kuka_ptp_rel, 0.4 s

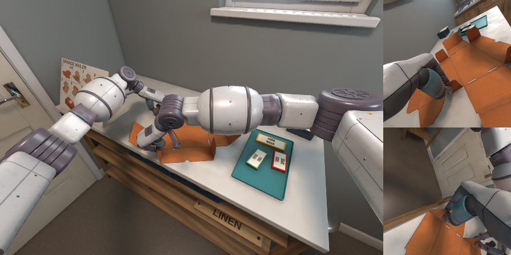R joints 102 26 -94 107 66 -52 -13, 646 127 945, 35 -11 -93, -3 99 -13, 0, tips 21 46 153, 25 68 156, 9 54 92. L joints 87 24 -51 50 97 -81 -73, 885 131 944, 1 -13 -99, -2 99 -13, 0, tips 21 -44 153, 25 -66 156, 9 -55 93. Torso joints 492. Base. Head -2 42. Camera 192 -3 1465, 75 -3 -67, -4 -100 0

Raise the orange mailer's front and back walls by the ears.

R: SET_thumb({thumb_x 1.9, thumb_y 12.3, thumb_z -4.4})
R: SET_index({index_x 2.6, index_y -12.4, index_z -5.3})
R: SET_middle({middle_x 0.0, middle_y -1.0, middle_z -3.9})
L: SET_thumb({thumb_x 1.0, thumb_y -9.9, thumb_z -4.3})
L: SET_index({index_x 2.1, index_y 11.6, index_z -4.3})
L: SET_middle({middle_x 0.0, middle_y 1.0, middle_z -4.1})
